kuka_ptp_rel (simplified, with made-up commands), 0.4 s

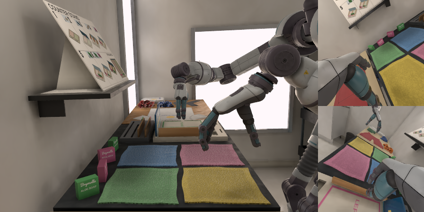R joints 69 39 -60 97 83 -67 -35, 671 -58 143, 1 -1 -100, 15 99 -1, 17, tips 21 40 154, 30 77 155, 6 77 154. L joints 11 46 24 116 50 -83 3, 553 549 196, -1 0 -100, -100 0 1, 119, tips 21 14 152, 30 -130 154, 6 -130 154. Torso joints 528. Base. Camera 703 1246 434, 7 -98 -18, -100 -6 -4

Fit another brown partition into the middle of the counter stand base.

R: PTP_REL {A1 1.14, A2 2.20, A3 1.53, A4 3.41, A5 -6.88, A6 1.32, A7 16.96}
R: GRIP(16.6)
